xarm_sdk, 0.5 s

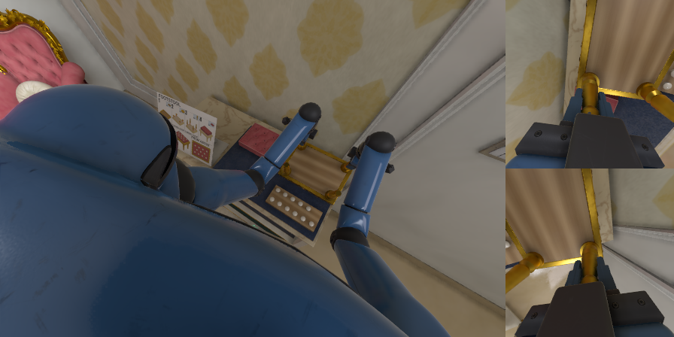R 650 -121 238, 29 0 -96, 96 0 29, 28. L 649 115 239, 30 1 -96, -96 0 -30, 28. Base. Camera 100 15 879, 39 29 -87, 57 -82 -2
right.set_servo_cartesian([650.4, -121.1, 238.5, 162.9, -0.2, 89.9])
right.set_gripper_position(257)
left.set_servo_cartesian([648.7, 115.0, 239.2, -162.8, 0.4, -89.9])
left.set_gripper_position(257)
base.move(0.0, 0.0, 0.0)

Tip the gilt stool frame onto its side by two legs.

right.set_servo_cartesian([618.2, -128.5, 269.2, 140.2, -0.2, 89.8])
right.set_gripper_position(0)
left.set_servo_cartesian([617.2, 107.8, 270.4, -139.6, 0.6, -90.1])
left.set_gripper_position(0)
